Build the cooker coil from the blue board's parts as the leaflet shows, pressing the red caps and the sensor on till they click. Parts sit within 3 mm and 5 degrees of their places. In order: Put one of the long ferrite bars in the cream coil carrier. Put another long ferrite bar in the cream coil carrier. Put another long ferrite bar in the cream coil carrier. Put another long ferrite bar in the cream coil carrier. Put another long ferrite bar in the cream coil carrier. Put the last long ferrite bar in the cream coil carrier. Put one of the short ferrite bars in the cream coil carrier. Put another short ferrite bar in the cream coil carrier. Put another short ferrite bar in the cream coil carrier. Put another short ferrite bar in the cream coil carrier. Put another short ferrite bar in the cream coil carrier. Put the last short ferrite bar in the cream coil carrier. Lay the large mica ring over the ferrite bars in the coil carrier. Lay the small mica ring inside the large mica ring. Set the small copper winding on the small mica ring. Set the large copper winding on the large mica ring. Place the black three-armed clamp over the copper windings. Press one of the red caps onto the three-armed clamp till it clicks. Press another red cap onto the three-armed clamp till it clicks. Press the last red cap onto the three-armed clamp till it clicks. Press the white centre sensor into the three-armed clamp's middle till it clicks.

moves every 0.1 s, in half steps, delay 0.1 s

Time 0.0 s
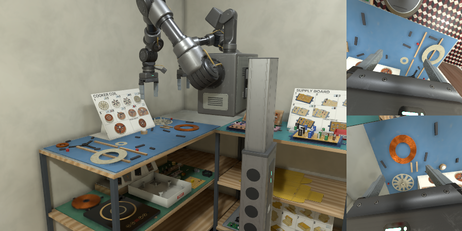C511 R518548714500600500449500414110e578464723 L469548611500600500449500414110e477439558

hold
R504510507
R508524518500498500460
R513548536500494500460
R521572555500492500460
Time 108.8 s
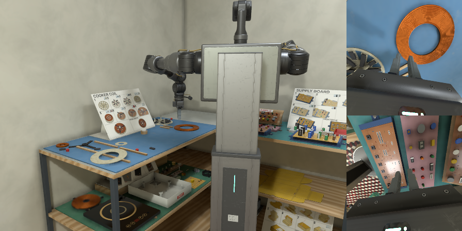C511 R633590708499600500554501584019e670487673 L508601723500600500513500401020e464506688

R498500501 L499500498 B500500533
B500500537
B500500542
B500500547
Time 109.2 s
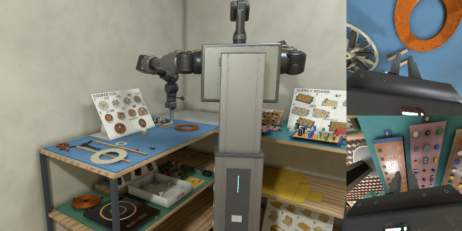C511 R619590713500600500545501589019e659487682 L493601715500600500523500403020e452506674

L497500499 B500500551
B500500555
R499498498 B500500559
B501500562
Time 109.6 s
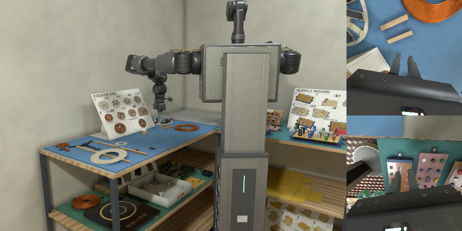C511 R597590718500600499530501595019e641487694 L473601699500600500538500408020e438506652

B501500565
B500500568
R500500500 B500500572
L500498496 B500500573
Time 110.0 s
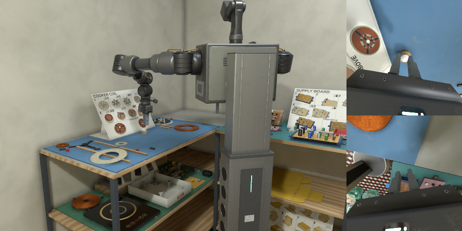C511 R569590719500600499511501599019e616487705 L451601676500600500556500417020e426506622

R499500498 B500500576
B500500579
B501500582
B501500582
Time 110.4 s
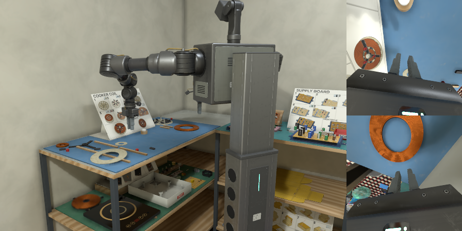C511 R537590713500600499487501599019e585487710 L432601643500600500574500433020e420506585

B500500584
B500500585
B500500586
B500500586
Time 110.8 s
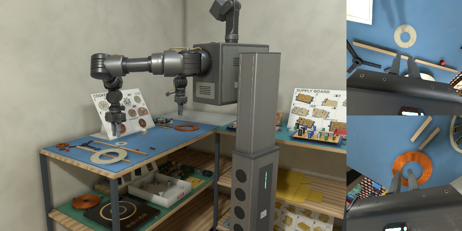C511 R504590698500600499463501593019e551487707 L420601604500600500588500453020e424506544

B500500587
B500500588
B500500587
B501500586
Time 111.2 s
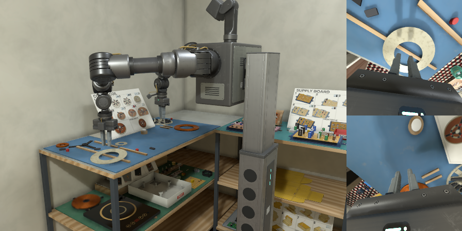C511 R476590674500600499440501580019e519487696 L419601562500600500598500478020e439506505

B501500586
B500500585
B500500585
B500500582
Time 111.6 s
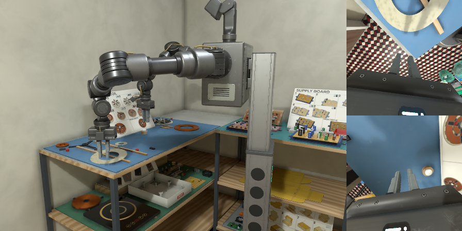C511 R457590649500600499423501564019e497487682 L427601527500600500600500501020e455506480

B500500580
B500500577
B500500576
B500500573
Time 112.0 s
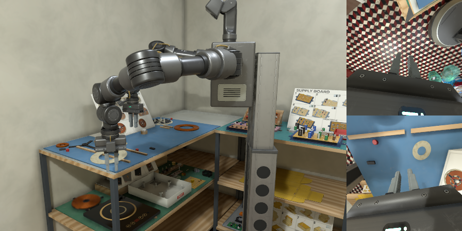C511 R443590614501600500409501541019e471487654 L446601488500600500596500527020e490506448

B500500570
B500500567
B500500564
B501500560
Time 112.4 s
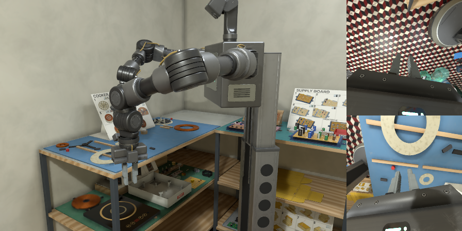C511 R438590584501600500402501521019e458487630 L469601462500600500588500547020e519506433

L498500501 B501500556
B500499552
R499500503 B500500548
L501498502 B500500545
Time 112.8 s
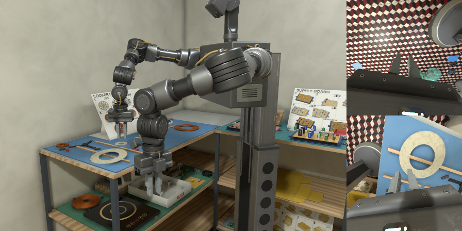C511 R439590561501600500400501505019e451487610 L489601446500600500579500561020e543506425

B500500540
B500500536
B500500531
B500500526
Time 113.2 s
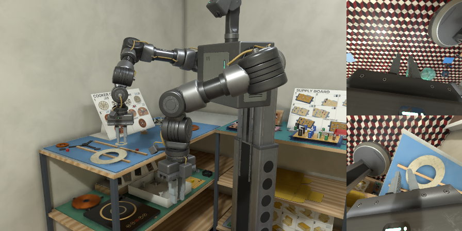C511 R442590545501600500400501493019e448487596 L505601436500600500572500570020e560506422

L498498501 B500500521
B500500517
R500500504 L497500504 B500500512
B500500507
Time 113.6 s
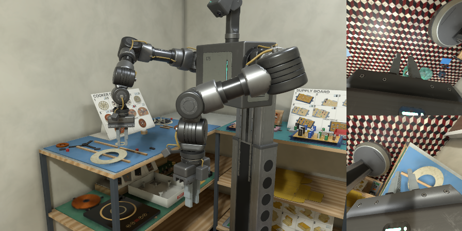C511 R445590537501600500401501487019e447487589 L514601432500600500567500574020e568506422

hold
hold
R483502514497506499500
R460506531494516501513
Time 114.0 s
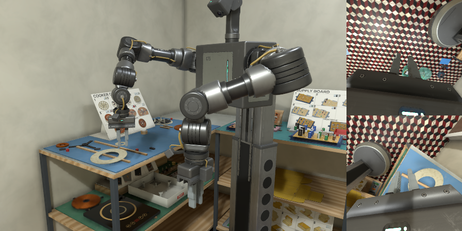C511 R445590536501600500401501486019e447487589 L515601432500600500567500575020e569506422

R432510554488528500500
R411512570482540501500
R394514582479550503500
R391514584477554504500
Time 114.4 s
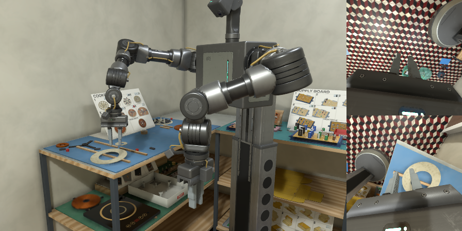C511 R430592548499600490400500509032e440491610 L515601432500600500567500575020e569506422

R389514585476558506500
R386512584478562510500
R387514586479562512500e498528595
R385512585478562514500e503524583
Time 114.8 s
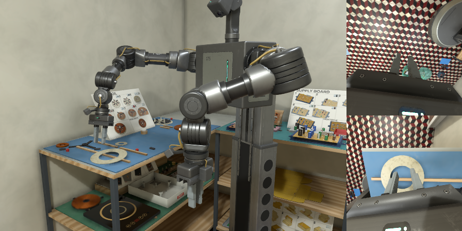C511 R407595565487597477413500549032e437497632 L515601432500600500567500575020e569506422

R384512588480562518500e506528577
R385512589483560519500e506534561
R387512588486558519500e505536543
R385512589488556520500e508532530
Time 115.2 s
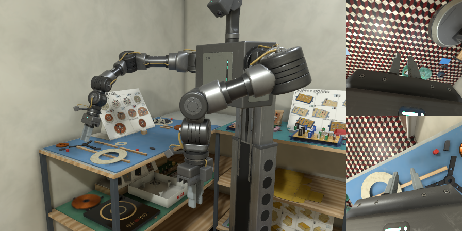C511 R383598584466590475442500581032e439504645 L515601432500600500567500575020e569506422

R391516584491548521500
R397520574495540519500
R424530545497526511500
R450534514498512505500
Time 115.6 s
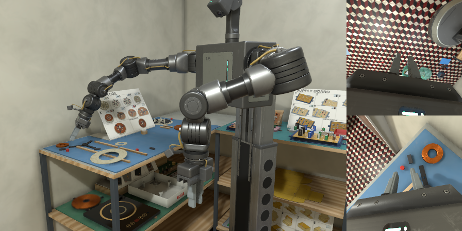C511 R361602601448584484471500596032e439512644 L515601432500600500567500575020e569506422

R475528496
R490514494501500502500
R498502497
hold
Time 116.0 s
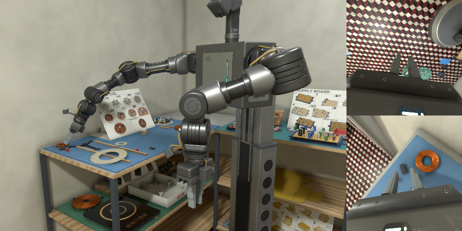C511 R356606601446583485474500597032e439516640 L515601432500600500567500575020e569506422

hold
hold
hold
hold
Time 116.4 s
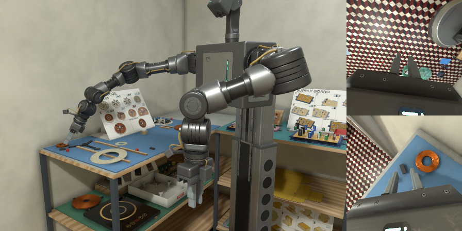C511 R356606601446583485474500597032e439516640 L515601432500600500567500575020e569506422

hold
R501500497
hold
R501500497
hold
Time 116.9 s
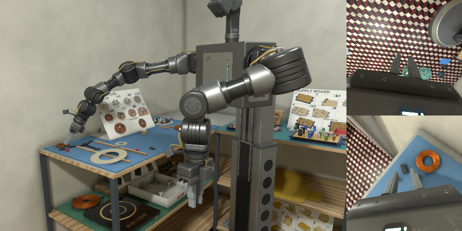C511 R356606601446583485474500596032e439516640 L515601432500600500567500575020e569506422

hold
R500500500
R496504497500496500500
R487510493500488500500
R480516493500482500500
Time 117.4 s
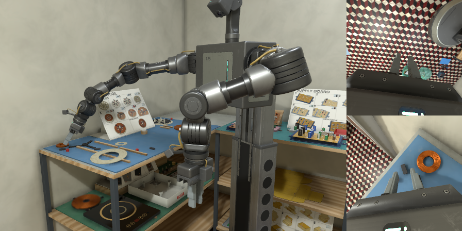C511 R355607600447583484470500595032e439517638 L515601432500600500567500575020e569506422

R476522490500480500500
R481522490500482500500
R492518493
R497512499
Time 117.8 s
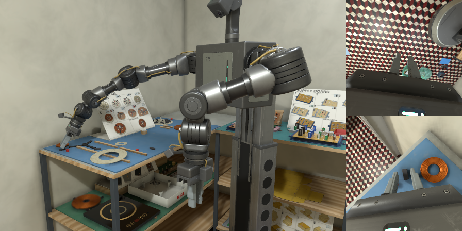C511 R352611598449583478459500591032e439523632 L515601432500600500567500575020e569506422

R501512502
R501510502
R500508500
R500504500500500500475
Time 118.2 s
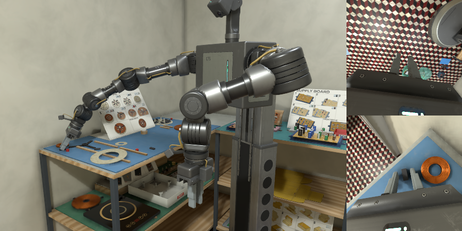C511 R352613598449583478460500591032e440525631 L515601432500600500567500575020e569506422

hold
hold
hold
hold
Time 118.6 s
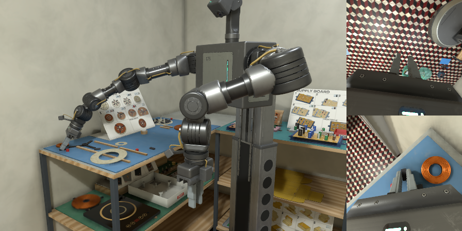C511 R352614598449583478460500591013e440525631 L515601432500600500567500575020e569506422

hold
R505490502
R516472507
R538450520501506497500
R569434537503516489500
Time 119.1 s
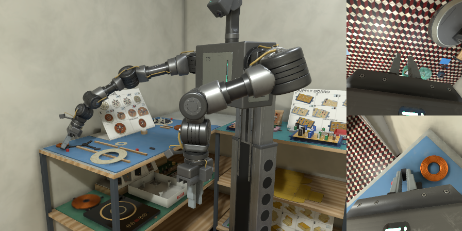C511 R354610599449583478460500592013e439522635 L515601432500600500567500575020e569506422

R595432552506528478500e505410582
R615448566509540470500
R626466574507548464500
R630476577505550460500
